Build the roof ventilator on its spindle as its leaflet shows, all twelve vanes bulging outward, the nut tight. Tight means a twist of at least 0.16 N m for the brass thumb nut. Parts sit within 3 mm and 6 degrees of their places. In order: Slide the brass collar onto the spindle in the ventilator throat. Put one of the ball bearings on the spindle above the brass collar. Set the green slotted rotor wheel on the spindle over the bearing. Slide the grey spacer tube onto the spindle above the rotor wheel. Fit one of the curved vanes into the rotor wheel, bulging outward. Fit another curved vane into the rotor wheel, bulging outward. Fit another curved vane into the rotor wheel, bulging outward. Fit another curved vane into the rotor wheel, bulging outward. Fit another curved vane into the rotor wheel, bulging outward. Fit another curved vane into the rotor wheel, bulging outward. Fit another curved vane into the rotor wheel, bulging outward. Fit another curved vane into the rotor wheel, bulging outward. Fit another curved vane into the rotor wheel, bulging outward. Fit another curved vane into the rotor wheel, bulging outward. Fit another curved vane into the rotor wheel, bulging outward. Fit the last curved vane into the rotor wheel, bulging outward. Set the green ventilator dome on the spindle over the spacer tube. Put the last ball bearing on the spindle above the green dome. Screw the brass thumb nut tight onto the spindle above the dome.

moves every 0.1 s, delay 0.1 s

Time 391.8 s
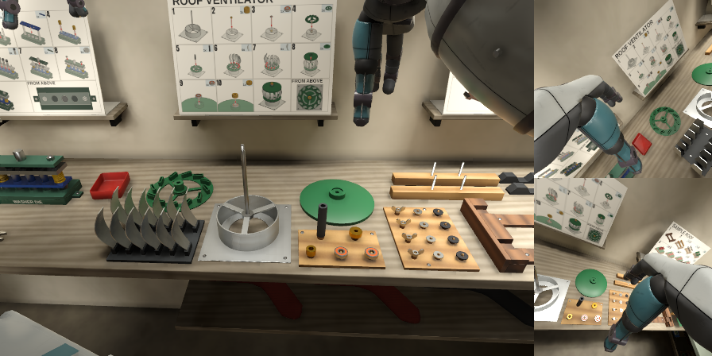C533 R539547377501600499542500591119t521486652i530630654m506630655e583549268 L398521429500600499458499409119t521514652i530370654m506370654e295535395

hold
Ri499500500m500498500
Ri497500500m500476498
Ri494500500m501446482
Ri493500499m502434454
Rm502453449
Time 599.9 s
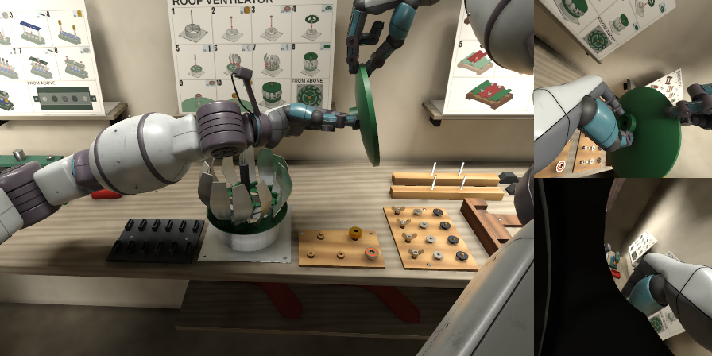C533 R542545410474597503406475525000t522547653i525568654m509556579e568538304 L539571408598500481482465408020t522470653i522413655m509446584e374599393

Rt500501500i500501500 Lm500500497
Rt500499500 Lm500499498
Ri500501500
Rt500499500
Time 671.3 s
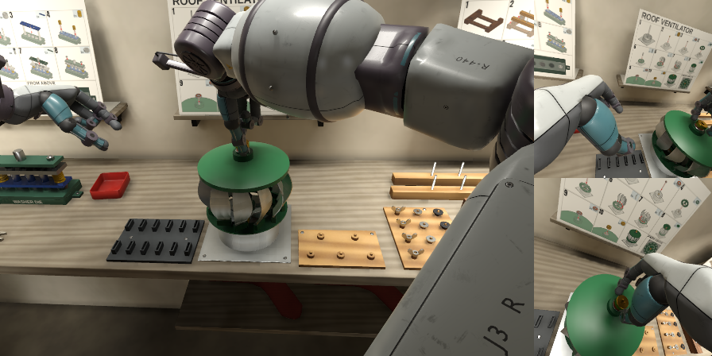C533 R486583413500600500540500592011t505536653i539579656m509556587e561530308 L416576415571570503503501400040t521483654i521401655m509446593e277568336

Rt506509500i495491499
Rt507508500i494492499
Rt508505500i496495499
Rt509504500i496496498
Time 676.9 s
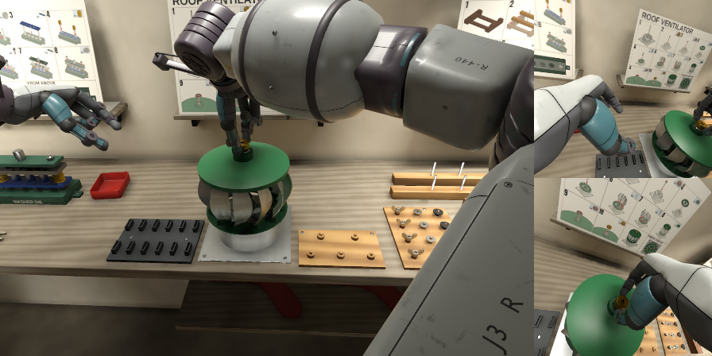C533 R486583413500600500540500592019t518531653i527584655m509556587e561530308 L416576415571570503503501400040t521483654i521401655m509446593e277568336

Rt490510500i509491500
Rt499510499i502492499
Rt506510499i496491498
Rt507509499i494491498
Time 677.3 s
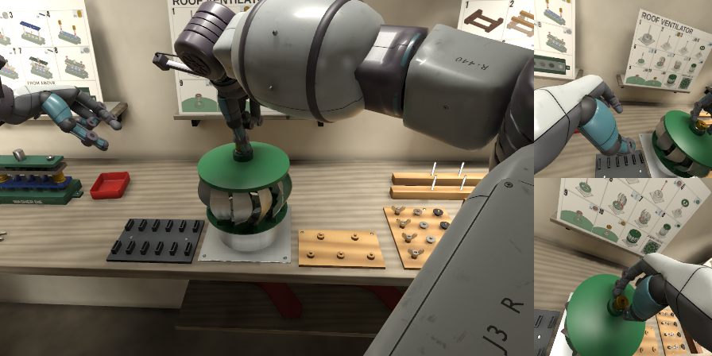C533 R486583413500600500540500592003t503542653i542574655m509556587e561530308 L416576415571570503503501400040t521483654i521401655m509446593e277568336

Rt508505500i496495499
Ri496496499
Rt510503499i495496498
Rt511503499i494497498
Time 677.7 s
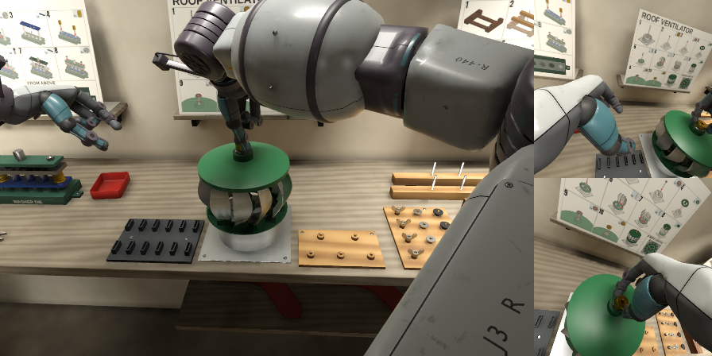C533 R486583413500600500540500592001t505542653i539572655m509556587e561530308 L416576415571570503503501400040t521483654i521401655m509446593e277568336

Rt512503499i493497498
Rt512505498i492496498
Rt512506498i492495498
Rt511507498i493494498
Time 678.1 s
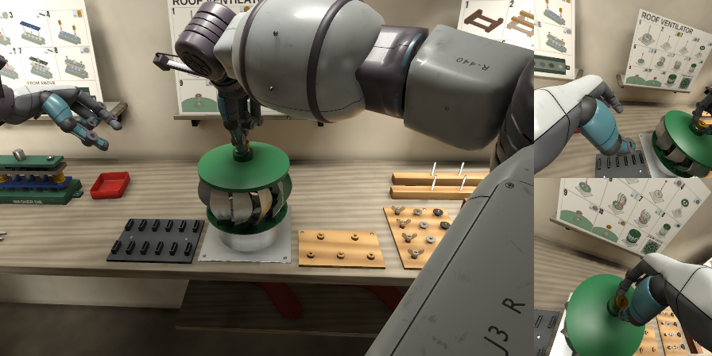C533 R486583413500600500540500592009t513537653i531577656m509556587e561530308 L416576415571570503503501400040t521483654i521401655m509446593e277568336

Rt509508498
Rt505499500i498502500
Rt502496500i499505500
Rt500496500i501505500
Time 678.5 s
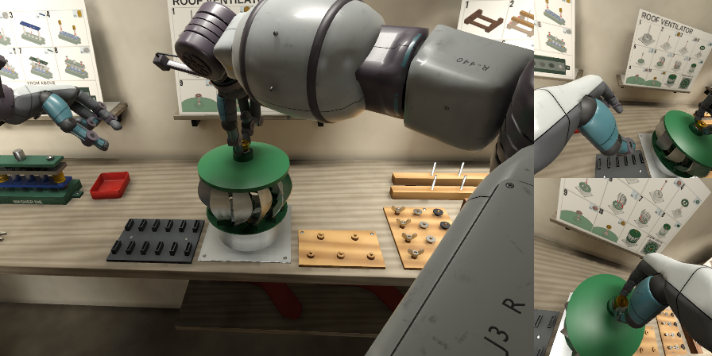C533 R486583413500600500540500592013t521534653i523580655m509556587e561530308 L416576415571570503503501400040t521483654i521401655m509446593e277568336

Rt493498500i506502500
Rt486503500i513497500
Rt483508500i516492500
Rt487510500i513491500
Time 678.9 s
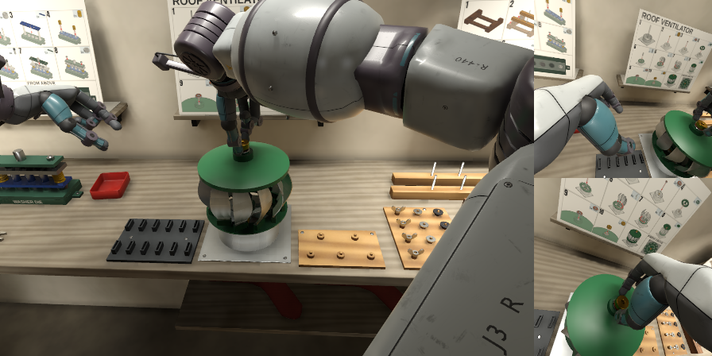C533 R486583413500600500540500592018t515531653i530583656m509556587e561530308 L416576415571570503503501400040t521483654i521401655m509446593e277568336

Rt495510499i505492499
Rt503510499i498491498
Rt507509499i494491498
Rt508505500i495494499
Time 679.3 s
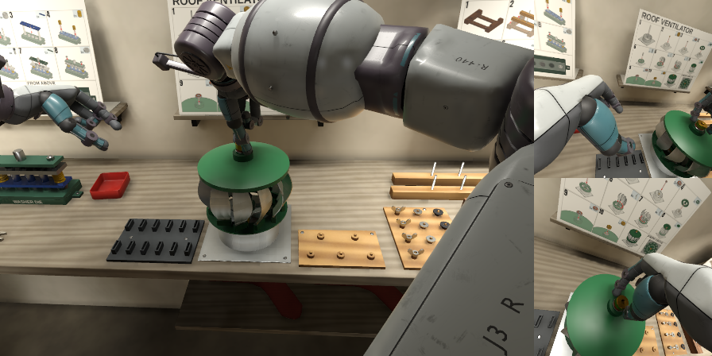C533 R486583413500600500540500592001t503543653i541572655m509556587e561530308 L416576415571570503503501400040t521483654i521401655m509446593e277568336

Rt508504500i496496499
Rt509503500i496496499
Rt510503499i494497498
R500501500t511504499i493497498
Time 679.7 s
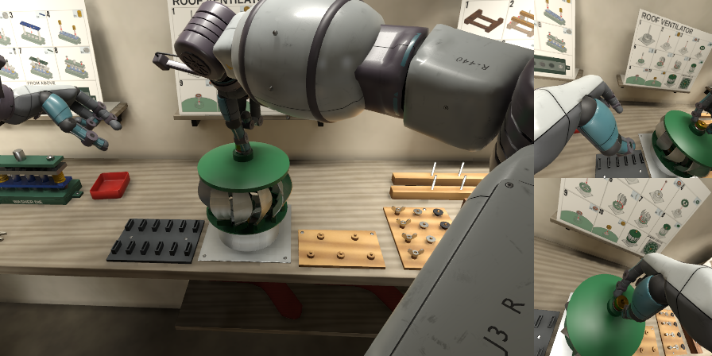C533 R486583413500600500540500592003t506541653i538573656m509556587e561530308 L416576415571570503503501400040t521483654i521401655m509446593e277568336

Rt512504498i492496497
Rt512505498i492495498
Rt512507498i493494498
Rt511508498i495493498
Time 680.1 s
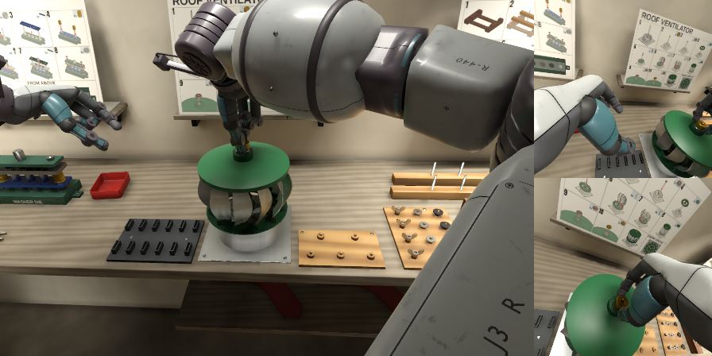C533 R486583413500600500540500592010t514536653i529578655m509556587e561530308 L416576415571570503503501400040t521483654i521401655m509446593e277568336

Rt507500500i497501500
Rt505497500i499504500
Rt503496500i499505500
Rt497498500i503503500
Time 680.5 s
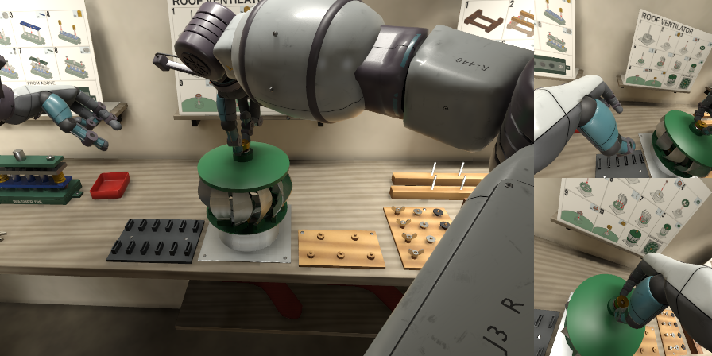C533 R486583413500600500540500592015t521533653i524581656m509556587e561530308 L416576415571570503503501400040t521483654i521401655m509446593e277568336

Rt489501500i510499500
Rt483506500i516494500
Rt484509500i515491500
Rt491509499i508491499
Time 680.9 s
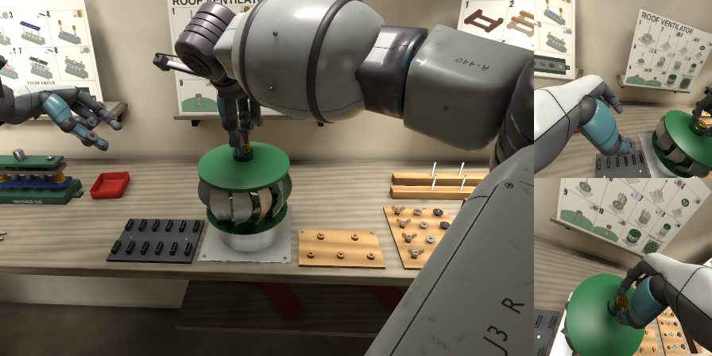C533 R486583413500600500540500592015t511533653i534582656m509556587e561530308 L416576415571570503503501400040t521483654i521401655m509446593e277568336

Rt500510499i500491499
Rt506510499i495491498
Rt508508499i495492498
Rt508504500i496495499
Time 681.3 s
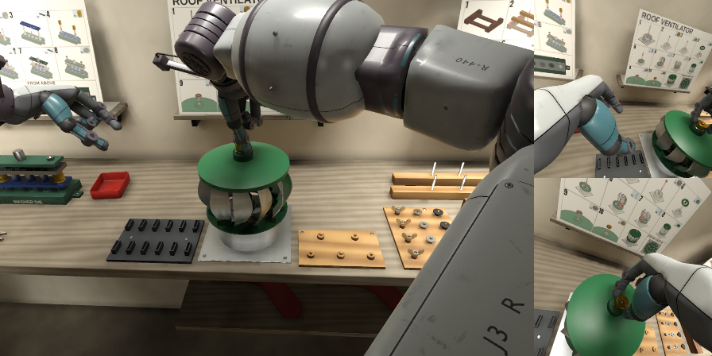C533 R486583413500600500540500592000t504543653i540571655m509556587e561530308 L416576415571570503503501400040t521483654i521401655m509446593e277568336

Rt508503500i495496499
Rt509503500i494497498
Rt511502500i493497498
Rt513502499i493497498
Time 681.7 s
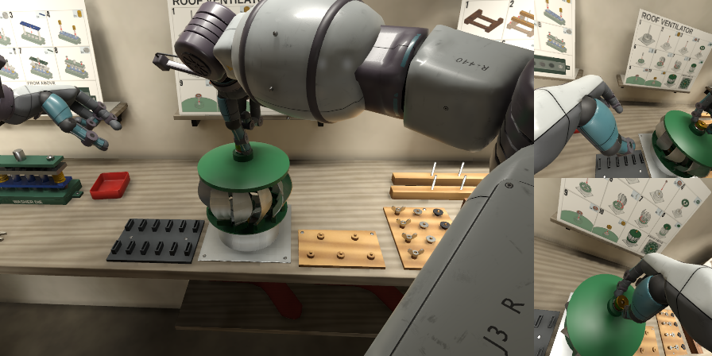C533 R486583413500600500540500592003t506542652i536574655m509556587e561530308 L416576415571570503503501400040t521483654i521401655m509446593e277568336

Rt515503499i493496498
Rt515505499i492495498
Rt515506499i494494498
Ri496493498
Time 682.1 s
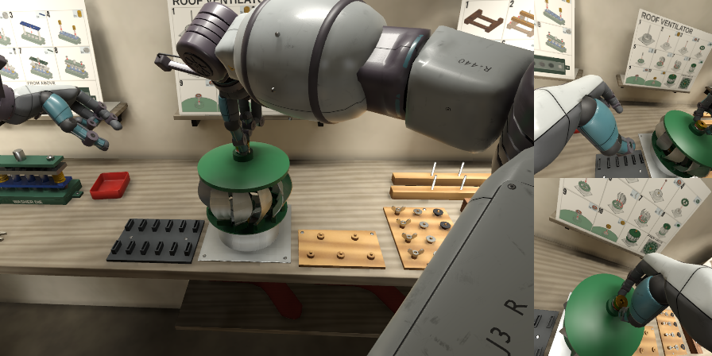C533 R487583413500600500540500592009t512538652i526578656m509556587e561530308 L416576415571570503503501400040t521483654i521401655m509446593e277568336

Rt510503499i499496499
Rt508497500i499502500
Rt507494500i500506500
hold
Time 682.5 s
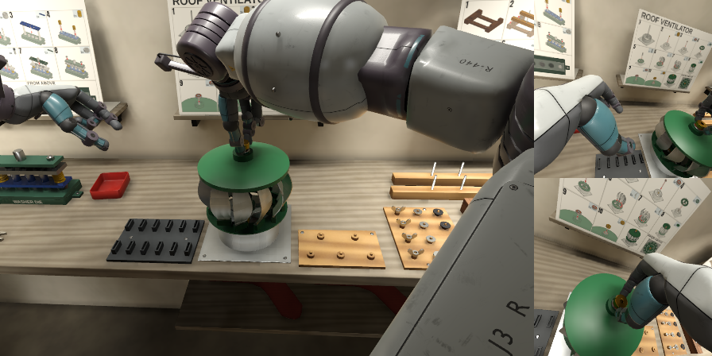C533 R486583413500600500540500592014t520534653i523581656m509556587e561530308 L416576414571570503503501400040t521483654i521401655m509446593e277568336

hold
hold
hold
hold
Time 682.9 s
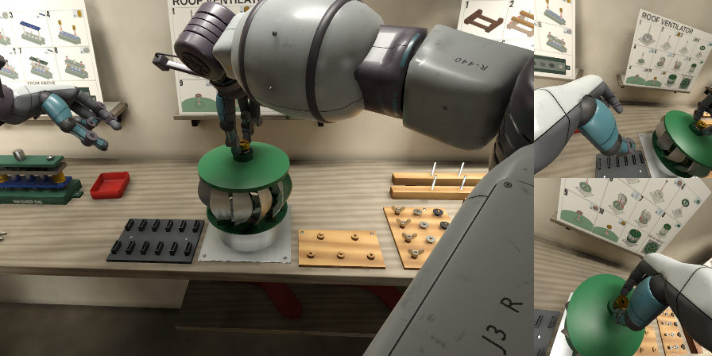C533 R486583413500600500540500592019t522531652i523584655m509556587e561530308 L416576415571570503503501400040t521483654i521401655m509446593e277568335

Rm500500502
Rt499500501i499501500m500500503
hold
Rt500501501i500494500m500499504
Rt500505500
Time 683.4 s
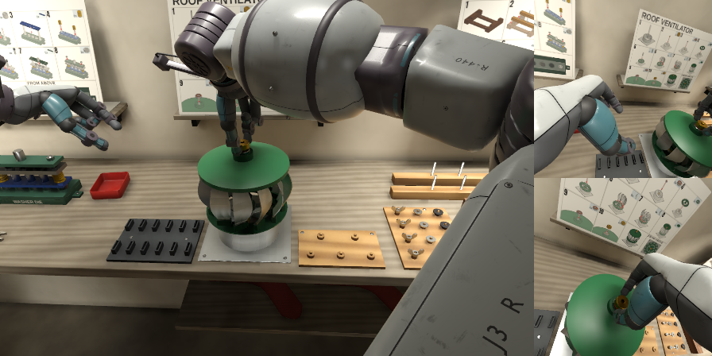C533 R486583413500600500540500592019t521531653i523585655m509556590e561530308 L416576415571570503503501400040t521483654i521401655m509446593e277568336

Rt500505500i501492500
Rt500505500i500498499
Rt500504499i501493498
Rt501511497i502486496m500499497
Rt502518495i503478494m500499496
Rt502519494i503478493
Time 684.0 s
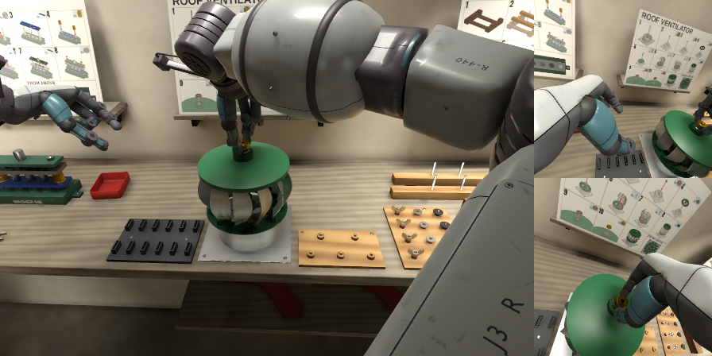C533 R486583413500600500540500592013t521534653i523580655m509555592e561530308 L416576415571570503503501400040t521483654i521401655m509446593e277568336

Rt502520494m500500496
Ri504479493m500500496
Rm500500496
Rm500500496
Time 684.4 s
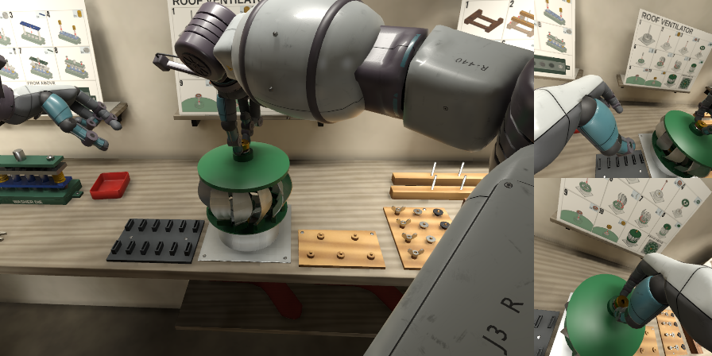C533 R486583413500600500540500592011t521535653i523578655m509554586e561530308 L416576415571570503503501400040t521483654i521401655m509446593e277568336

hold
R500500500500503500500m500500496
R500500500500508500500
R499500500500511500500
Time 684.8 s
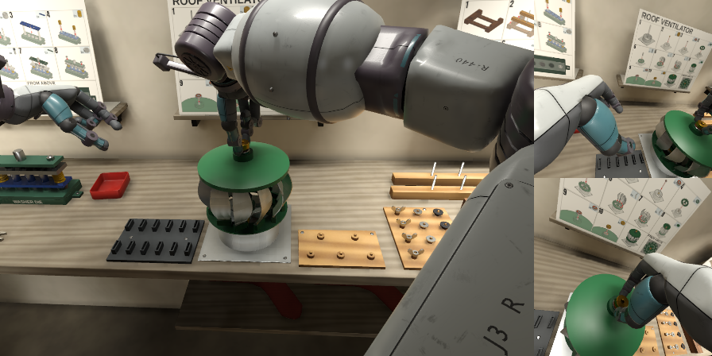C533 R486583413500600500541500591011t521535653i525578655m509554582e560530309 L416576415571570503503501400040t521483654i521401655m509446593e277568336

R499500499499512500500t504520495m500501498
R500500499499512500500
R500500499500512500500
R500500499500512499500
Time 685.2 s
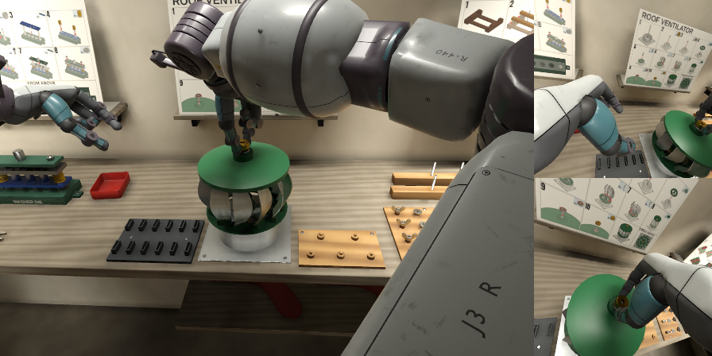C533 R486583413500600500555500583012t519535653i525578655m509555579e557528311 L416576415571570503503501400040t521483654i521401655m509446593e277568336

R500500499499512499500
R499500499499513500500t507520495i502479493m500501500
R499500500500513500500
R499500500500512500500
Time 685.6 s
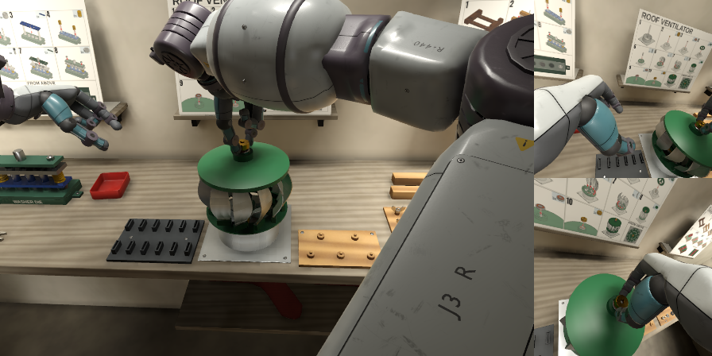C533 R486583413500600500569500572011t519535653i525578655m509555579e553526314 L416576415571570503503501400040t521483654i521401655m509446593e277568336

R499500499499512500500
R499500499499512500500t508520494
R499500499499513499500
R499500499500511499500
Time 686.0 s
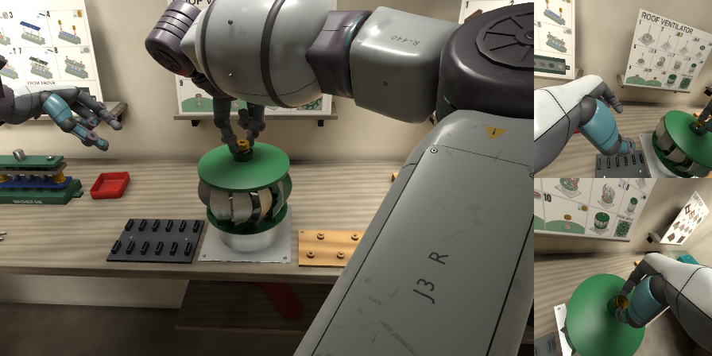C533 R486583413499600500580500560011t518535653i524578655m509556579e549525317 L416576415571570503503501400040t521483654i521401655m509446593e277568336

R499500499500508500500t509520494
R499500499500505500500
R499500499499505500500
R499500499499505500500t510520495
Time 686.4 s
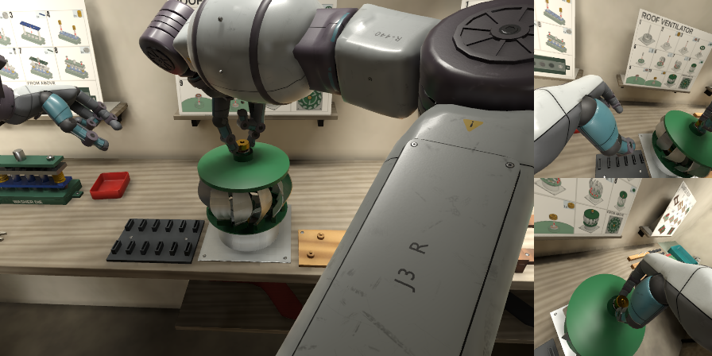C533 R486583413500600501587500550011t519535653i525578655m509556579e546525319 L416576415571570503503501400040t521483654i521401655m509446593e277568336

R499500500500505500500
R499500499500504500500
R500500499500499500500
Rt511520494
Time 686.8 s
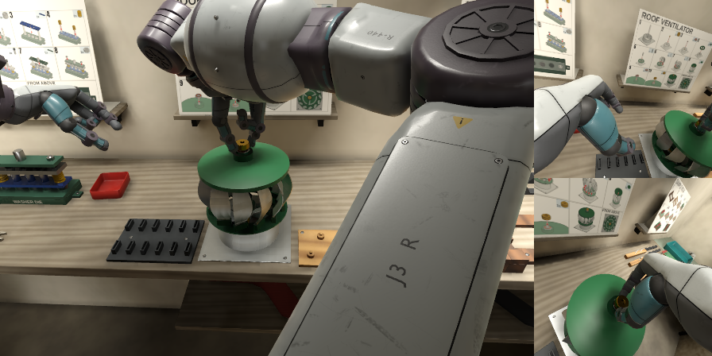C533 R486583413500600501589500545012t519535653i525578655m509556579e545525320 L416576415571570503503501400040t521483654i521401655m509446593e277568336

hold
hold
hold
R499500500500497500500t507513497i501487496
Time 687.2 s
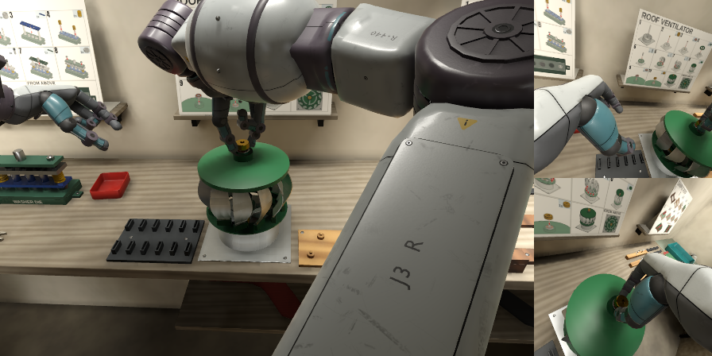C533 R486583413500600500588500547012t520535653i525578655m509556579e546525319 L416576415571570503503501400040t521483654i521401655m509446593e277568336

R499500500500495500500t501503499i500497499
R500500500500496500500t500499500i500501500
hold
R500500500t500499500
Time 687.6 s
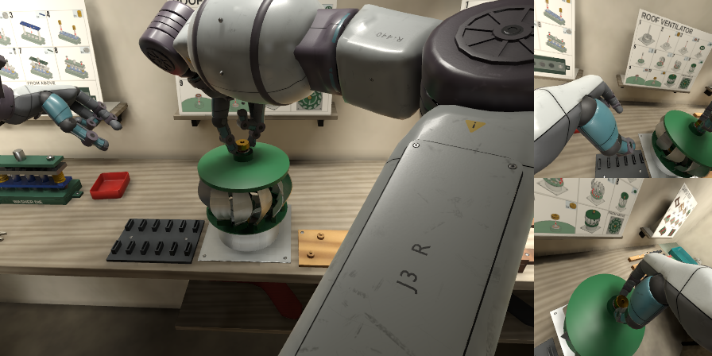C533 R486583413500600500585499552014t520534653i524580655m509556579e547525319 L416576414571570503503501400040t521483654i521401655m509446593e277568336

R500498500t500499500i500501500
R501488499t500496500i500503500
R503477497500499500500t501493500i499508499m500499505
R512472488500496500500t501491500i498510499m500498509
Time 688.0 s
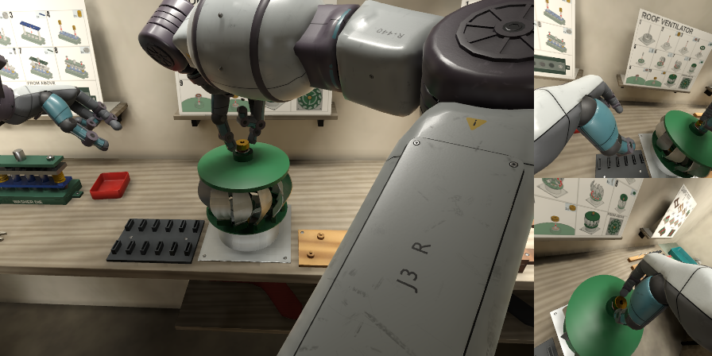C533 R486580412500600500585500552018t520531653i524583655m509556579e547524318 L416576415571570503503501400040t521483654i521401655m509446593e277568335

R524475478500493500500t501495500i498507499m500498509
R534482470500490501500m500500507
R539489467500488501500m500500505
R540493466500488500500t500501500m500500504e542503452
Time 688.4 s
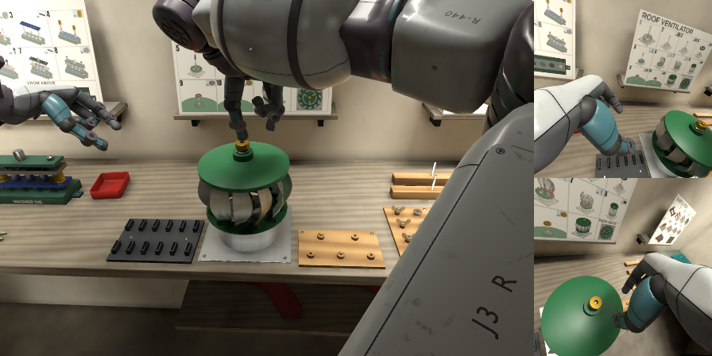C533 R496571403500600501579500561028t521525653i522591654m509554590e556521308 L416576415571570503503501400040t521483654i521401655m509446593e277568335

R540493465499488500500
R538492465499488500500
R536493467500489500500
R530495474500492500500
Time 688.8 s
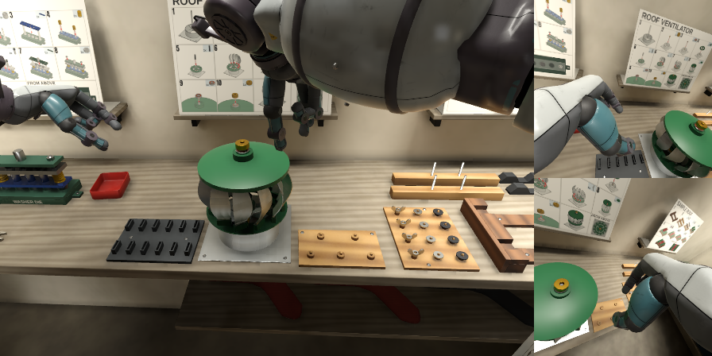C533 R512568389500600500567499574027t521525653i522591654m509554593e573524287 L416576415571570503503501400040t521483654i521401655m509446593e277568335

R522496482499494501500
R511498491
R503500498499499500500
hold
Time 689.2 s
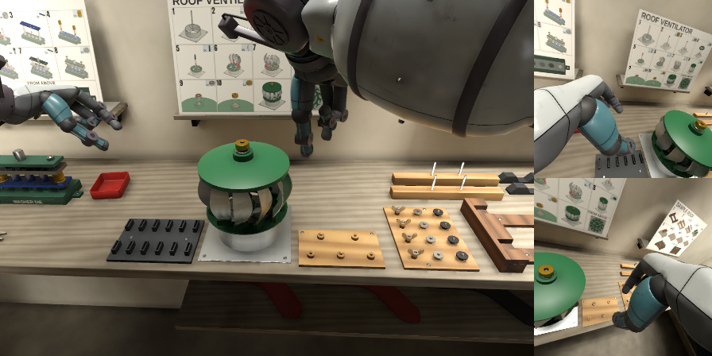C533 R520567382499600500562500579027t521525653i522591654m509554593e581528275 L416576414571570503503501400040t521483654i521401655m509446593e277568335

hold
hold
hold
hold
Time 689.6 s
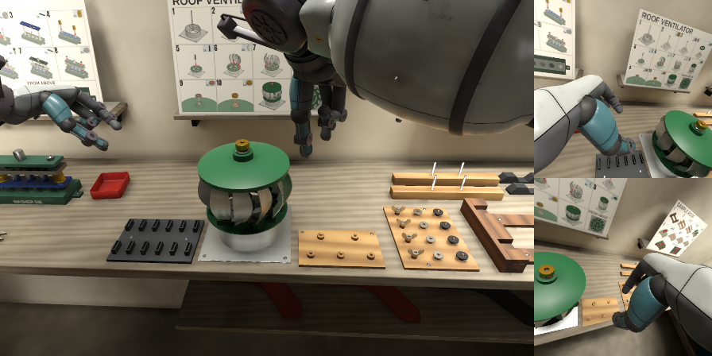C533 R520567382500600500562500579027t521525653i522591654m509554593e581528275 L416576415571570503503501400040t521483654i521401655m509446593e277568336

hold
hold
hold
hold
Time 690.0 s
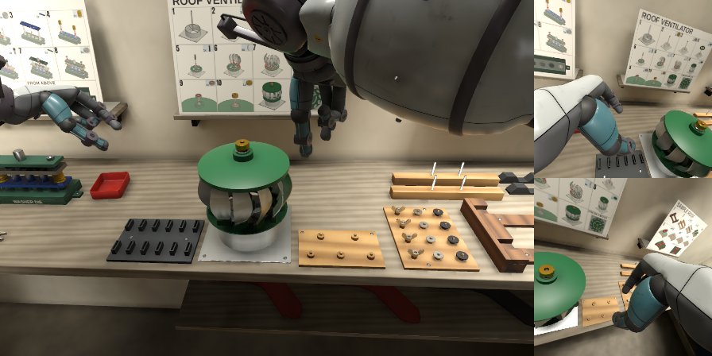C533 R520567382500600500562500579027t521525653i522591654m509554593e581528275 L416576415571570503503501400040t521483654i521401655m509446593e277568336

hold
hold
hold
hold
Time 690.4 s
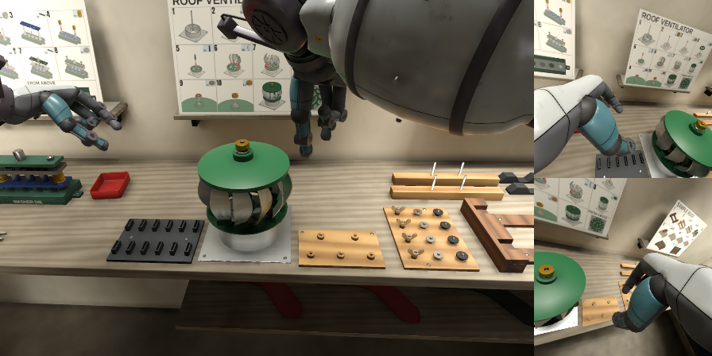C533 R520567382500600500562500579027t521525653i522591654m509554593e581528275 L416576415571570503503501400040t521483654i521401655m509446593e277568336

done
